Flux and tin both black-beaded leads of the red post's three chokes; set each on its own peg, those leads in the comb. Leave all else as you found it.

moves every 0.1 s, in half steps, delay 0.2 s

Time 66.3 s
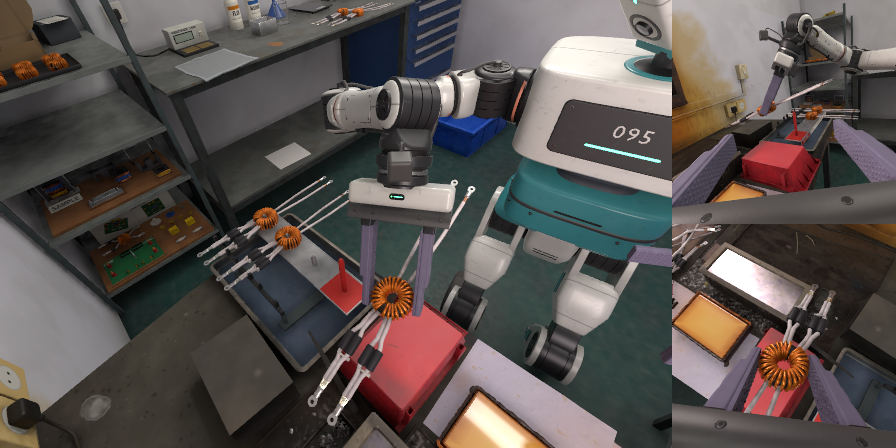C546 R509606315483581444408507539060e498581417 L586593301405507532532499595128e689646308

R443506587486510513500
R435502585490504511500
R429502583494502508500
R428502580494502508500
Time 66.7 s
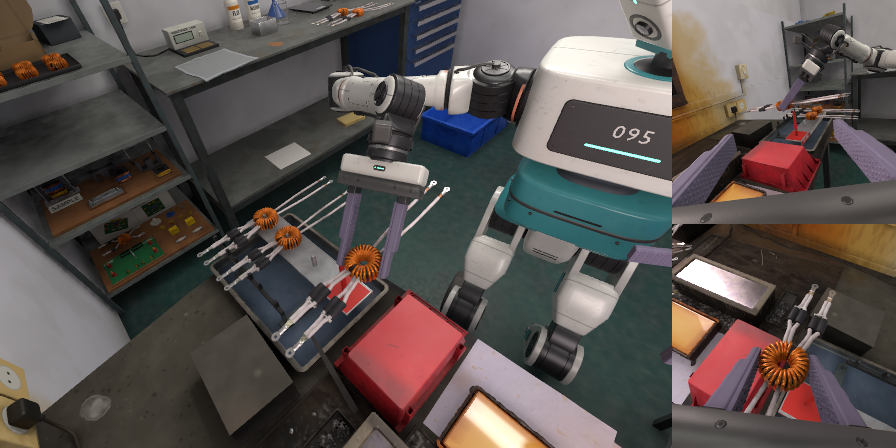C546 R498608331471573438411503545060e504581447 L586593301405507532532499595128e689646308

R433508575494502508500
R439518569494502506500e559478572
R451540554497500505500e546484549
R467562537498500504500e530492529
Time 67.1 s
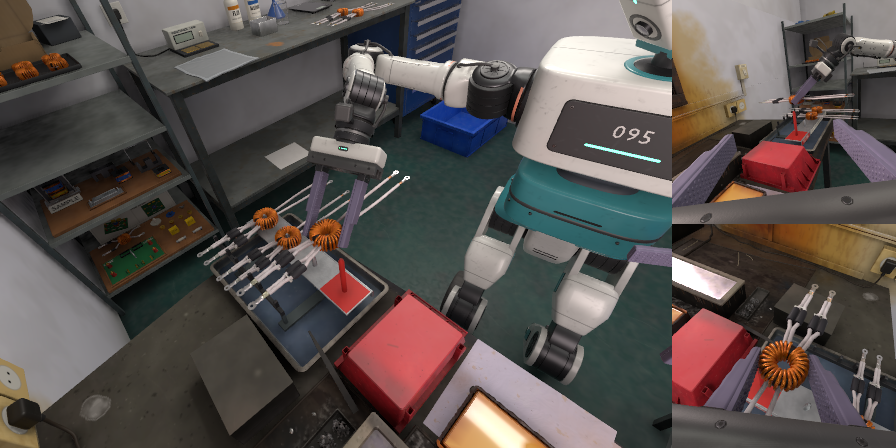C546 R483610348467567434411501546060e517575467 L586593301405507532532499595128e689646308

R482572522e514494512
R490566511
R497554505
R499536502
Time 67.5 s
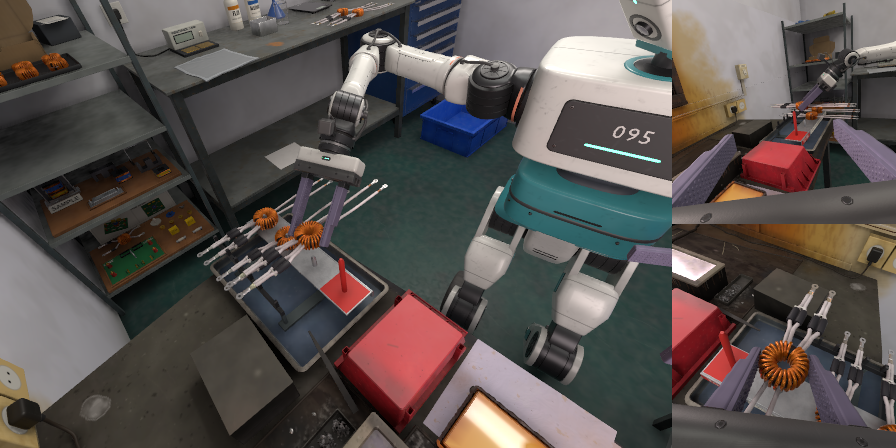C546 R476623355466566433411500546060e521573472 L586593301405507532532499595128e690646308

R499516502
hold
hold
hold
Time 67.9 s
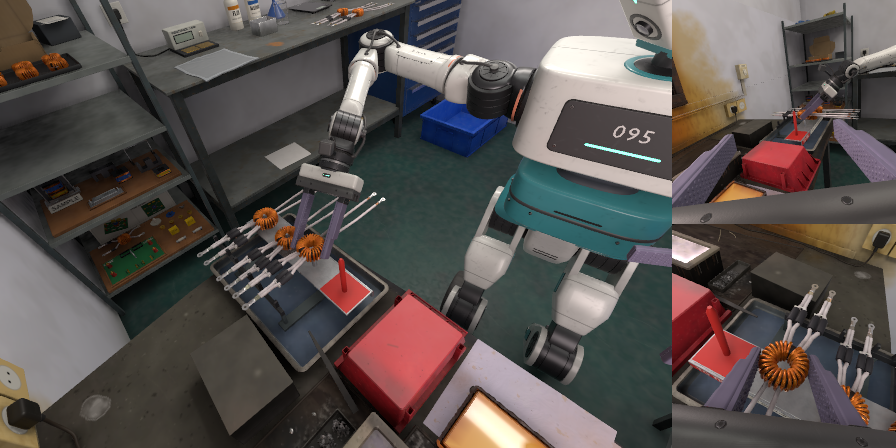C546 R475630355466566433411500546060e521573471 L586593301405507532532499595128e690646308

hold
R503512499
R503528499
R503536499497500501500
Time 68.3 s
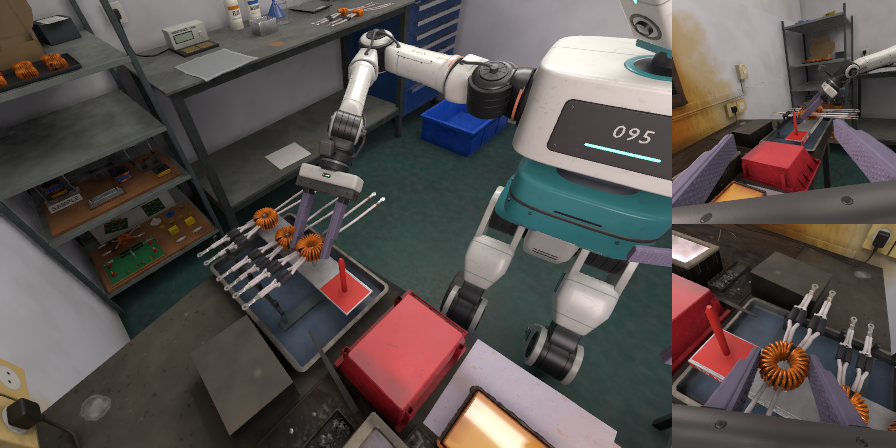C546 R475630355466566433411500546060e521573471 L586593301405507532532499595128e689646308

R501532498
R503528499500500500500
R502522501
R499512502
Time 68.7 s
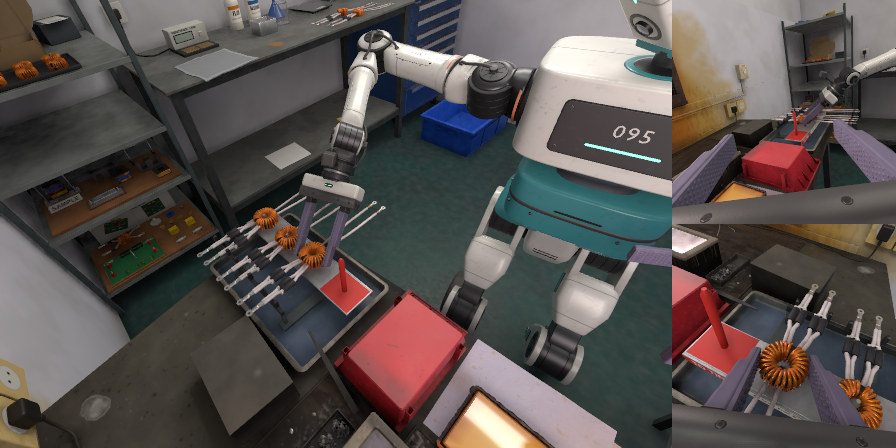C546 R476639355466565433411500546060e519574470 L586593301405507532532499595128e690646308

R502506501501500498519
R502504501
hold
hold
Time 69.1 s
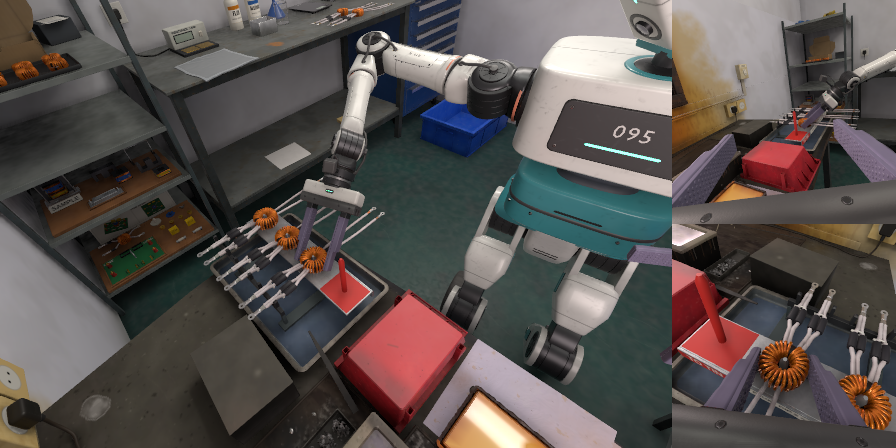C546 R476640355465565432411500546060e519574470 L586593301405507532532499595128e690646308

hold
hold
hold
hold
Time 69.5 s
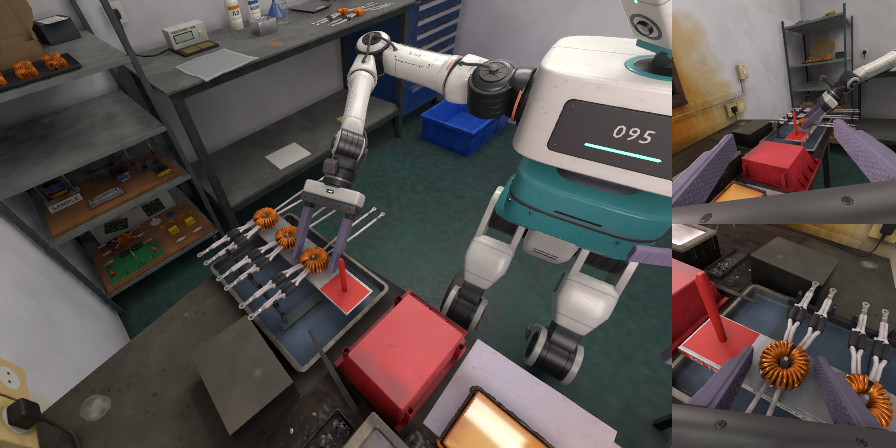C546 R476640355466565433411500546079e519574470 L586593301405507532532499595128e690646308

R502484501
R505462503
R505442507
R504432509500500500505
